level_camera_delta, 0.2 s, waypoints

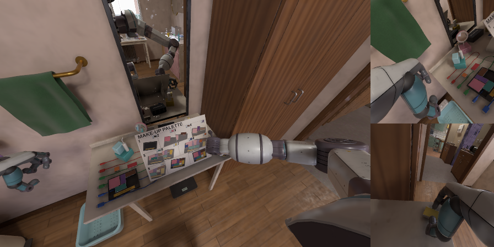R 266 752 471, 0 96 28, 100 -1 2, 11, tips 24 35 133, 26 79 135, 9 54 85. L -574 495 209, 1 100 0, 13 0 -99, 25, tips 24 -27 134, 25 -89 136, 9 -55 92. Base. Camera 759, 0 70 71, 100 0 0

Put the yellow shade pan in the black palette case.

R500496500500499500489t501510496i502490496m500500497 Lt500500500i500500500m500500500 B500500500
